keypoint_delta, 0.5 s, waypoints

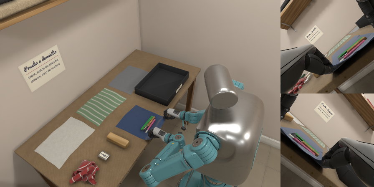R 116 1155 993, -48 82 32, -69 -58 45, 0, tips 14 38 125, 20 50 125, 3 48 125. L 14 1156 837, -48 82 31, 69 57 -45, 0, tips 13 -39 125, 20 -49 125, 4 -49 125. Base. Camera 2006, -4 68 74, 100 6 0

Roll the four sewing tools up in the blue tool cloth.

R452465531552524468548534471t503517494i500490496m501495497 L451464530555526464544533471t503482494i500511496m501505497 B500500500
